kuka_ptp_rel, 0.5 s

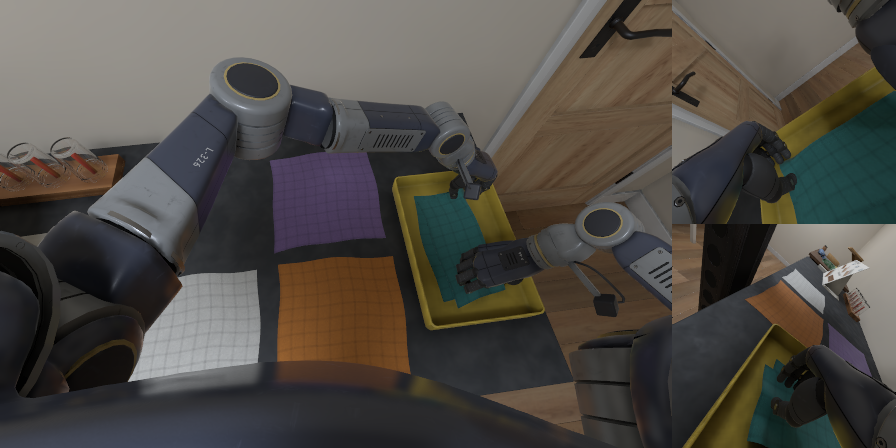R joints 91 70 -116 103 102 -71 -95, 278 -269 42, 0 0 -100, -23 97 0, 22, tips 15 28 124, 21 66 126, 4 66 125, -13 66 122, -27 68 109. L joints -17 78 -105 49 96 -34 -8, 478 -243 69, 0 0 -100, -30 95 0, 22, tips 15 -28 124, 21 -65 125, 4 -65 126, -13 -66 122, -28 -68 109. Torso joints 612. Base. Head 6 64. Camera 95 4 652, 43 5 -90, 10 -99 0

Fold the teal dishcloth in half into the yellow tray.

R: PTP_REL {A1 -0.47, A2 -1.54, A3 -2.24, A4 -1.91, A5 -1.20, A6 1.91, A7 -1.30}
R: GRIP(22.7)
L: PTP_REL {A1 -0.02, A2 -0.07, A3 -0.02, A4 -0.05, A5 -0.01, A6 0.06, A7 -0.03}
L: GRIP(22.2)
